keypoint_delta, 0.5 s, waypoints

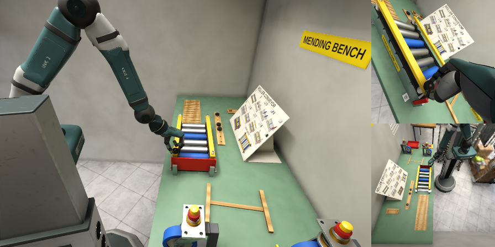R -33 534 655, 5 100 -5, 93 -3 36, 11, tips 13 29 124, 17 65 125, 7 44 70. Base. Camera 654, 1 52 86, 100 -2 0

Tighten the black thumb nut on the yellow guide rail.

R505501478499498551482498533t507525491i502478492m500500495 B500500500
